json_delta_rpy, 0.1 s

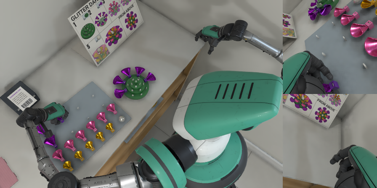R 388 -331 1032, -1 -1 -100, 100 -1 -1, 52, tips 15 1 125, 15 92 126, 6 43 74, -10 40 66, -22 39 59. L 520 382 829, 0 1 -100, -17 99 1, 12, tips 15 -28 125, 15 -66 125, 6 -43 74, -10 -40 66, -22 -39 60. Camera 27 384 1938, 31 -32 -89, -59 -80 8

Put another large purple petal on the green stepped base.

{"left": {"position": {"x": 0.1, "y": -0.5, "z": -1.0}}}
